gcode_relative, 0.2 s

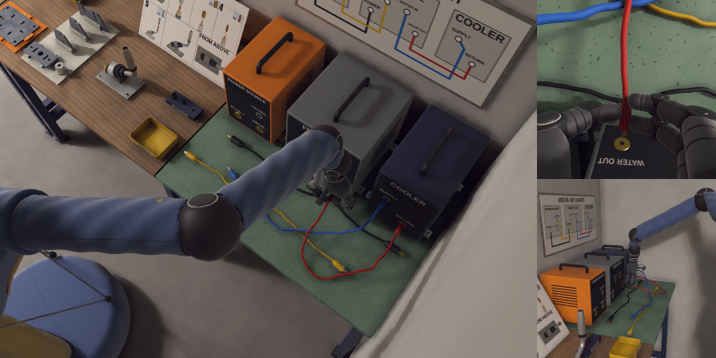R 505 -966 874, 8 -3 -100, 34 94 0, 8, tips 0 -18 159, 15 11 161, -15 14 160. Base. Camera -155 -974 2281, 43 13 -90, 28 -96 -1

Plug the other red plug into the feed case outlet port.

G91 G1 X4.1 Y-1.9 Z0.5 A0.3 B-0.1 C-0.8 S0.0
